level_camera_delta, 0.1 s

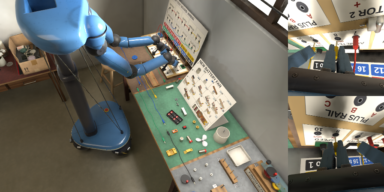R 265 1271 1297, 41 77 49, -77 0 64, 10. L 234 1270 1372, 64 77 -7, 11 0 99, 10. Base. Camera 1339, 0 80 61, 100 0 0

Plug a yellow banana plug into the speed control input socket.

R499501501500500500490 L499502501500500498490 B500500500
